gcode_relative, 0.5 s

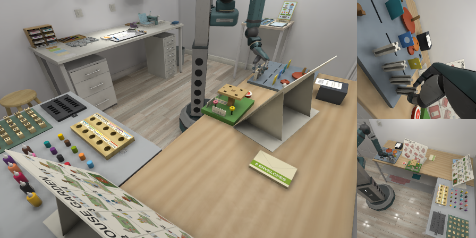R 268 -440 873, -25 -45 -86, 87 -49 0, 11, tips 15 29 124, 15 65 125, 6 43 74. Base. Camera -16 -1557 1357, -14 77 -62, 99 16 -2

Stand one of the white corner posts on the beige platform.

G91 G1 X0.0 Y0.0 Z0.0 A0.0 B0.0 C0.0 S0.0
M100 (thumb) 0.2 5.1 0.1
M100 (index) 1.2 -8.1 0.3
